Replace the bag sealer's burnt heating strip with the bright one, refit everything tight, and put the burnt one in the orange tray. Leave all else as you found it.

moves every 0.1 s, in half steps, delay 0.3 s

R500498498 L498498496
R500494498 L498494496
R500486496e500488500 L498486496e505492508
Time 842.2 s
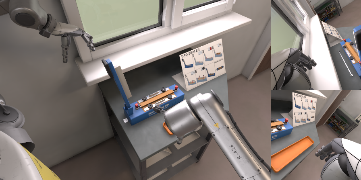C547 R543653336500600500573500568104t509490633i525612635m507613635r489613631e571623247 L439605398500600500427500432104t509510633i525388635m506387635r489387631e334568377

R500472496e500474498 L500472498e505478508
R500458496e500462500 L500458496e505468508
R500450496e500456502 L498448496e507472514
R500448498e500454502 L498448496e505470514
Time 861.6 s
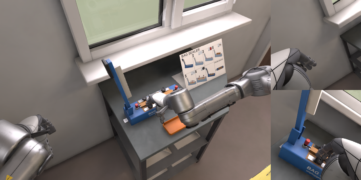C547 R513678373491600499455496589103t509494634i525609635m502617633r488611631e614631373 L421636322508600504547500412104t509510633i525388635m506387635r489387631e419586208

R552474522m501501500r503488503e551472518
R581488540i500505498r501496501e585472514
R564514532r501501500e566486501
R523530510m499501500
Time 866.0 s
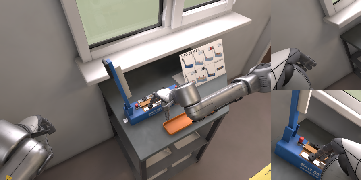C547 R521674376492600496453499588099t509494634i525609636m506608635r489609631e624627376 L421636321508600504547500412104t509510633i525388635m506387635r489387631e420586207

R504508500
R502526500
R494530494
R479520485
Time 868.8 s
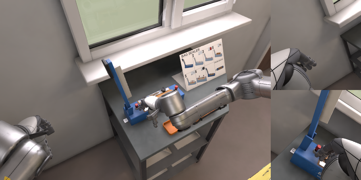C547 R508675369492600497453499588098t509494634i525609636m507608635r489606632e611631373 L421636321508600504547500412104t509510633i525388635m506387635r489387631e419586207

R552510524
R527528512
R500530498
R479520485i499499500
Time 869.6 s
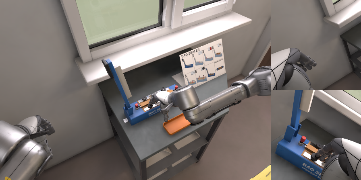C547 R518677375490600499454497589101t509494634i522612634m505609635r489609632e621631373 L421636321508600504547500412104t509510633i525388635m506387635r489387631e420586207

R468504472i501500500m503490502
Ri500502500m501496501r502492501
R500500494m501500500r500491502
Rm499501500r499492501
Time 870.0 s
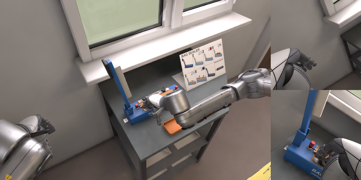C547 R509679370491600497454498589097t509494634i525607635m506608636r489616630e611633372 L420636321508600504547500412104t509510633i525388635m506387635r489387631e420586207

hold
Rr498496501
R498498496m500501500
R492494495r497499501
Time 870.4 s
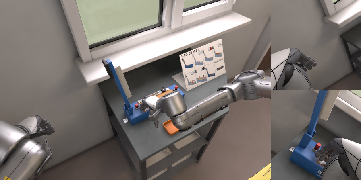C547 R508679369492600497453499588098t509494634i525609635m507608636r491608631e611633372 L421636321508600504547500412104t509510633i525388635m506387635r489387631e420586207

R492484495
R496474496r499502500
R502470506r500503499
R509472519r501503499
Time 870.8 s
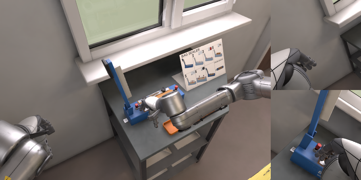C547 R507678369492600496453499588099t509494634i525609635m506609636r488606632e609633372 L421636321508600504547500412104t509510633i525388635m506387635r489387631e420586207

R517480543e519474521
R524488562e532468524
R527494568
R527496564
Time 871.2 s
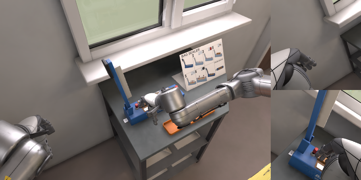C547 R508672373492600496453499588099t509494634i525609635m506609636r489609631e611629375 L421636321508600504547500412104t509510633i525388635m506387635r489387631e420586207

R522500551
R514506535
R509508519
R507508512
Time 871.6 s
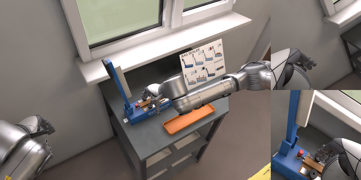C547 R513672386492600496453500588099t509494634i525609635m506609636r489609631e618624378 L421636321508600504547500412104t509510633i525388635m506387635r489387631e420586207

R504506504
hold
hold
hold
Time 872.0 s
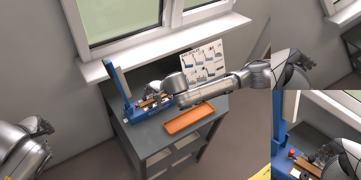C547 R514674389492600496453500588099t509494634i525609635m506609636r489609631e619624378 L421636321508600504547500412104t509510633i525388635m506387635r489387631e420586207

R502520500
R500538498498500500500
R487532491e481512493
R475520482498500498500
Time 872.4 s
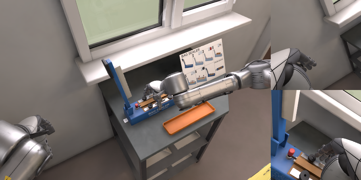C547 R514675389492600496453499588099t509494634i525609635m506609636r489609631e619625377 L421636321508600504547500412104t509510633i525388635m506387635r489387631e420586207

R462518479
R456514475i502496501
R456514469i503496501m503496500
R460506471m504488502
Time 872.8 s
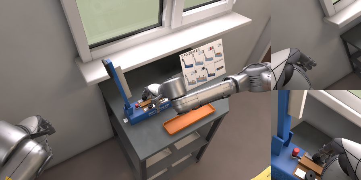C547 R509677387491600499455497589103t509494634i524611635m502615634r489610631e615628376 L421636321508600504547500412104t509510633i525388635m506387635r489387631e420586207

R480482477i500501500m503488502
R510466493r504489503
R554470520m501498500r502488503e547472519
R581488540m499502500e577472517
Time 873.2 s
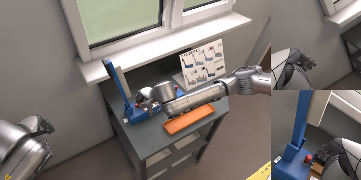C547 R502678383492600496454500589098t509494634i526608636m506608635r488618629e607629375 L420636321508600504547500412104t509510633i525388635m506387635r489387631e420586207

R563516534m499503500r499500500e561488506
R523532512r499503499
R487524491
R471520482
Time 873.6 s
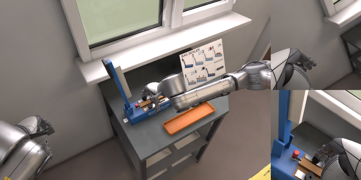C547 R514676389492600496453500588098t509494634i525609635m507607636r489606632e619625377 L421636321508600504547500412104t509510633i525388635m506387635r489387631e420586207

R460516479r500501500
R458514475i502496501
R454514469m503497500
R456508469i501497501m504490502r500499500
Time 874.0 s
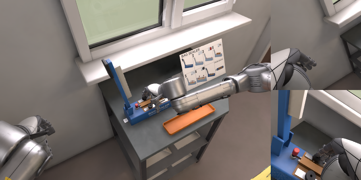C547 R509677387491600499455497589102t509494634i523610635m502614635r488610631e615628376 L421636321508600504547500412104t509510633i525388635m506387635r489387631e420586207

R478484477i501500500m504488501e474490506
R510466493i500501500r504489503
R554468520m501499500r502488503
R581488540m499502500
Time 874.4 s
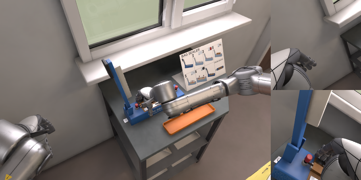C547 R502678383492600496453500589098t509494634i526607636m506608635r488618629e607629375 L420636321508600504547500412104t509510633i525388635m506387635r489387631e420586207

R562516532r499500500
R523530512m499502500r499503499e518504497
R485524491e482508495
R469520482
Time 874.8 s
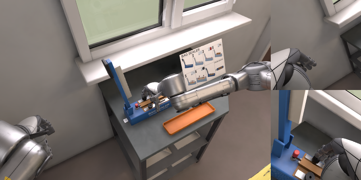C547 R514676389491600496453500588098t509494634i525609635m507608635r489607632e619626377 L421636321508600504547500412104t509510633i525388635m506387635r489387631e420586207

R460518479r500501500
R458514475i502496501
R456514469m503496501
R458508469m504490502r500499500
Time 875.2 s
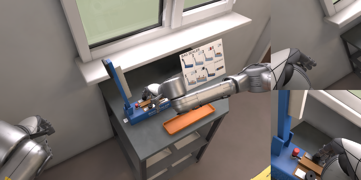C547 R510677387491600498454497589102t509494634i523611635m502612634r488610631e615628376 L421636321508600504547500412104t509510633i525388635m506387635r489387631e420586207

R478486477m504488502
R508466493i500501500m502495501r504488503e501480516
R551470518m501500500r503487503e546472521
R581490540m499502500r501494502
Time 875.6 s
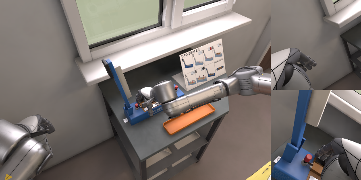C547 R502678384492600496454500589098t509494634i525608636m506608635r487618629e607630375 L420636321508600504547500412104t509510633i525388635m506387635r489387631e420586207

R562516532r499501500
R521530513
R485524491r499503499
R469520482
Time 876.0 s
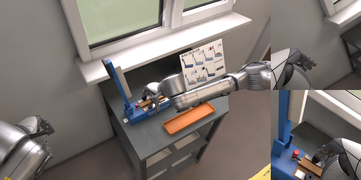C547 R514676389491600496453500588099t509494634i525609635m507608635r489607632e619626377 L421636321508600504547500412104t509510633i525388635m506387635r489387631e420586207

R460516479i501497501
R456514475
R454514469i503496501m503497501e450504498
R458510469m504490502
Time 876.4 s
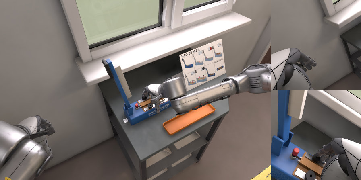C547 R510677387491600498455497589102t509494634i523611635m502612635r488610631e615628375 L421636321508600504547500412104t509510633i525388635m506387635r489387631e420586207

R478486477i500500499m503488502r503494502
R508466493i500501500m502496500r504489503
R552468520m501500500r502487503
R581486538m499502500r501494501e577476515
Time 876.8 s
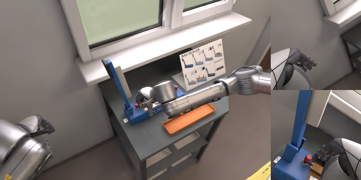C547 R502678383492600496454500589097t509494634i525607636m506608636r487618629e607629375 L420636321508600504547500412104t509510633i525388635m506387635r489387631e420586207

R562498532r500501500
hold
hold
Rr499501500
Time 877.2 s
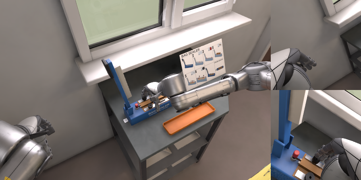C547 R514674389492600495453500588098t509494634i525608636m506608636r489607632e619625377 L421636321508600504547500412104t509510633i525388635m506387635r489387631e420586207

R502498498
hold
hold
R504498502
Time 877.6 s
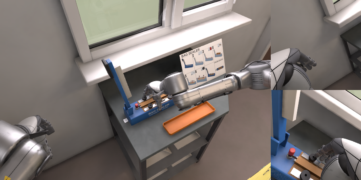C547 R514674389492600495453500588098t509494634i525608636m506608636r489609632e619625377 L420636321508600504547500412104t509510633i525388635m506387635r489387631e420586207

hold
hold
hold
R504518498
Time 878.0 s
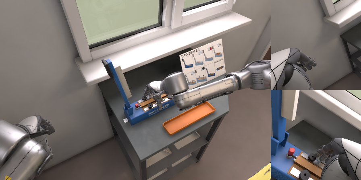C547 R514674389492600495453500588098t509494634i525608636m506608636r488609632e619625378 L421636321508600504547500412104t509510633i525388635m506387635r489387631e420586207

R500532498
R485526491
R473520484
R462518479i501498500
R458514475i502496501m501500500e452506497
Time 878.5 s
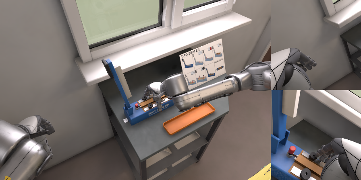C547 R514676389491600497453499588099t509494634i525610635m506608636r488609632e619627376 L421636321508600504547500412104t509510633i525388635m506387635r489387631e420586207

R454514469i503496501m503497500
R458510471m504491502
R480486477i501500500m504488502
R510466493i499501500m502495501r504489502
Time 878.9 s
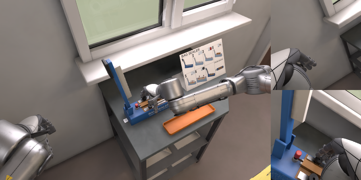C547 R507678386491600498455497589104t509494634i525609635m502619633r488610631e610629375 L421636321508600504547500412104t509510633i525388635m506387635r489387631e420586207

R551470518i499501500m501500500r503487502
R581490540m499502500r501494501e577476517
R563514534r500501500
R523530512r499503500
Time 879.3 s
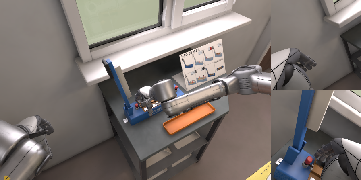C547 R506674385492600496453500588097t509494634i525609636m507607636r489608631e611628376 L420636321508600504547500412104t509510633i525388635m506387635r489387631e420586207

R485524491
R471520482
R462516479
R458514475i503496501
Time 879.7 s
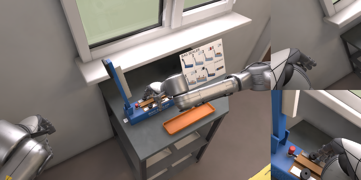C547 R513677388491600497453498588100t509494634i524611635m506608636r489609631e619627376 L421636321508600504547500412104t509510633i525388635m506387635r489387631e420586207

R454514471i503495501m503496500
R454512467i503496501m506491501e450502496
R466502470i501500500m504487502
R478490477i500502500m502495501r504489503
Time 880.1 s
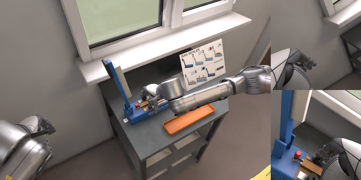C547 R506678386491600498455498589103t509494634i525608635m504618634r486613630e610630374 L421636322508600504547500412104t509510633i525388635m506387635r489387631e419586207

R497478490m500499500r502490502
R512470503m499501500
R531478518m499502500r500501500
R548490527r499502500
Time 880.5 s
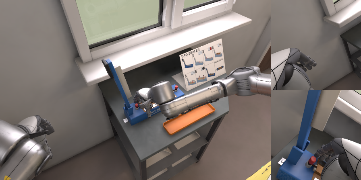C547 R500678381492600496453500588097t509494634i526609636m508606636r489609632e605629374 L420636321508600504547500412104t509510633i525388635m506387635r489387631e420586207

R562496530r499502500e559484512
R562500530
R541518519
R514532505
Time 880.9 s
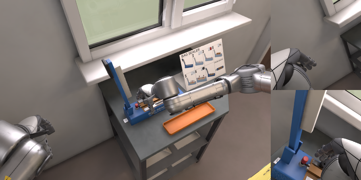C547 R507674386492600496453500588099t509494634i525609636m507608635r489608632e614627377 L421636321508600504547500412104t509510633i525388635m506387635r489387631e420586207

R485524491
R471518482
R460516479i501497501
R458514475i502495501e450506498
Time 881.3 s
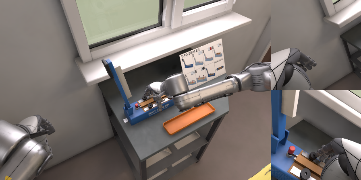C547 R513676389491600497453498588100t509494634i524611635m507608635r489609632e619628376 L421636321508600504547500412104t509510633i525388635m506387635r489387631e420586207

R454514469i503495501m503498500
R456510469i501496501
R474502476i500501500m502490502
Rm501497501r502490502
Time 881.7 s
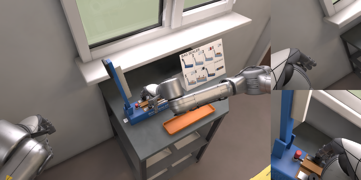C547 R507678386491600498455498589103t509494634i525609635m504618634r488610631e610630375 L421636322508600504547500412104t509510633i525388635m506387635r489387631e420586207

Rm501499500r500491502
Rr499493501
hold
R502498498
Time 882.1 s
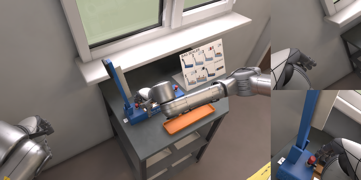C547 R501679382492600496453500588099t509494634i525608636m507610635r491611631e607630374 L420636321508600504547500412104t509510633i525388635m506387635r489387631e420586207

R496496496r497498501
R492490495r496499501
R494478496m500501500
R502470498r498501500
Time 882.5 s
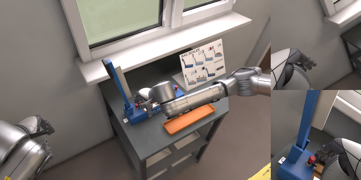C547 R501678382492600496452500588098t509494634i525608636m507608635r490606632e606630374 L421636321508600504547500412104t509510633i525388635m506387635r489387631e420586207

R514470505r500503499
R533478516r501503499e529482514
R558486530e555480516
R579492539r501501500e577480513
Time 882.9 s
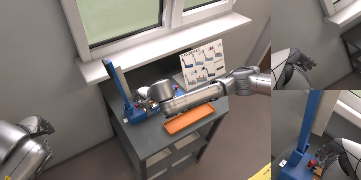C547 R501674382492600496453500588099t509494634i525608636m507609635r487607632e606629375 L421636321508600504547500412104t509510633i525388635m506387635r489387631e420586207

R593496546e591476510
R598496549
R596496549
R589498546
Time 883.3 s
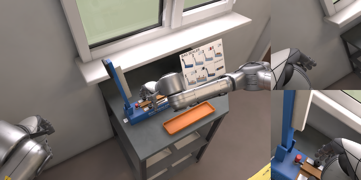C547 R513672388492600496453500588099t509494634i525608636m507609635r489609631e621624378 L421636321508600504547500412104t509510633i525388635m506387635r489387631e420586207

R575498539
R560502530e552474496
R544504521e536478497
R529508514
